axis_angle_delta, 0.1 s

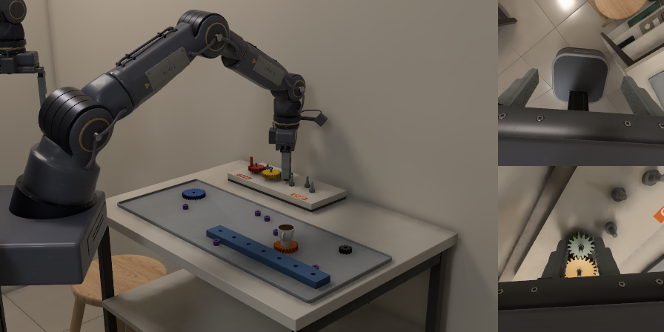R 444 -636 47, 0 1 -100, -99 16 0, 34. L 445 27 242, 0 0 -100, 0 -100 0, 110. Base. Camera -1173 -499 615, 95 -2 -32, -3 -100 -1

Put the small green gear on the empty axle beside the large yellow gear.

right position: 0.0 0.0 -0.1; rotation: 0.45 -0.89 0.08 0.1; gripper: 4.9
left position: 0.0 0.0 0.0; rotation: -0.63 -0.78 -0.01 0.1
base: 0.0 0.0 0.0
